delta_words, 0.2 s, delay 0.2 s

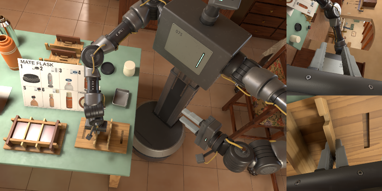R -86 1232 454, 0 100 0, -100 0 9, 7. L 245 688 327, -65 24 72, -7 -96 27, 32. Camera 1286, 12 86 50, 99 -14 0

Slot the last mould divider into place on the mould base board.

R right 0 tipaway 0 open 16 L left 1
